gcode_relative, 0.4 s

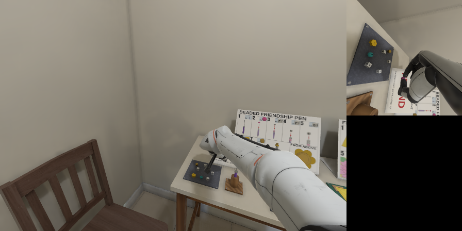R 713 -19 93, 42 -56 -72, 80 60 0, 0, tips 25 51 154, 26 80 156, 9 63 96, -14 58 86, -31 57 78. Base. Camera 34 164 540, 94 8 -32, 8 -100 0

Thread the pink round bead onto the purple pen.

G91 G1 X-35.7 Y-18.4 Z50.8 A0.0 B0.4 C8.5 S0.0
M100 (thumb) -0.5 1.2 -1.0
M100 (index) 0.8 -1.9 0.0
M100 (middle) 0.1 1.1 -5.1
M100 (ring) -0.5 1.3 -4.5
M100 (little) 0.4 1.2 -3.8
